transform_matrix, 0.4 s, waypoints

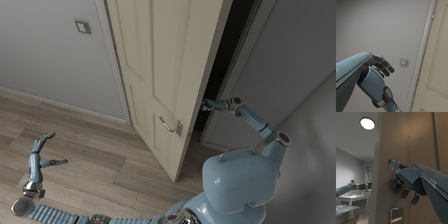R 451 -168 1107, -24 79 -56, 51 59 62, 0, tips 66 134 68, 25 124 113, 5 130 120, -14 121 115, -34 106 98. L 595 486 1121, 26 -85 -46, -91 -5 -41, 108, tips 16 -23 126, 25 -155 127, 7 -155 127, -11 -156 122, -28 -156 103. Camera 66 258 1952, 47 -31 -83, -49 -87 4
right matrix: -0.824 0.512 -0.242 0.451 0.134 0.592 0.795 -0.168 0.551 0.622 -0.556 1.107; gripper: 0.000; thumb: 0.066 0.134 0.068; index: 0.025 0.124 0.113; middle: 0.005 0.130 0.120; ring: -0.014 0.121 0.115; little: -0.034 0.106 0.098
left matrix: -0.320 -0.912 0.256 0.595 -0.524 -0.055 -0.850 0.486 0.789 -0.406 -0.460 1.121; gripper: 0.108; thumb: 0.016 -0.023 0.126; index: 0.025 -0.155 0.127; middle: 0.007 -0.155 0.127; ring: -0.011 -0.156 0.122; little: -0.028 -0.156 0.103

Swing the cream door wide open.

right matrix: -0.898 0.348 -0.270 0.444 0.043 0.679 0.732 -0.072 0.438 0.646 -0.625 1.103; index: 0.024 0.124 0.113; middle: 0.005 0.129 0.120; little: -0.034 0.105 0.098
left matrix: -0.320 -0.912 0.255 0.596 -0.523 -0.054 -0.851 0.486 0.790 -0.406 -0.460 1.121
